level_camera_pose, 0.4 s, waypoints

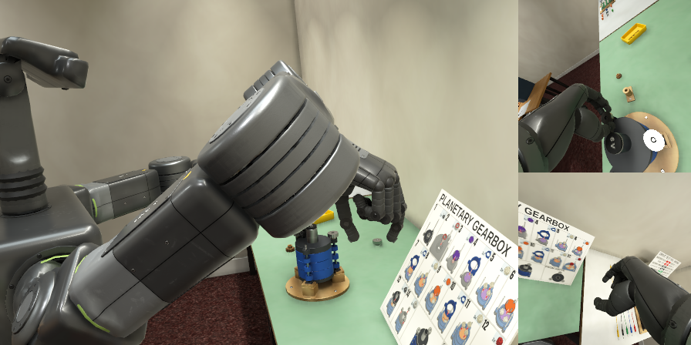R 119 276 693, 0 100 0, 94 0 -33, 21, tips 15 22 124, 15 72 126, 6 44 74, -10 40 66, -22 39 59. L 40 490 1301, 0 100 0, 41 0 -91, 20, tips 17 -27 124, 24 -61 125, 6 -63 125, -10 -40 65, -21 -40 59. Base. Camera 628, -3 24 97, 99 12 0
R530569423500600500594500467021t500500500i500500500m500500500r500500500l500500500 L510622575500600500541500409020t500500500i500500500m500500500r500500500l500500500 B500500500

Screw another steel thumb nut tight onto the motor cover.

Ri500499500l500499499 L510622575500600500464500407004t498488497i499505498m500505498r500500496l501499496
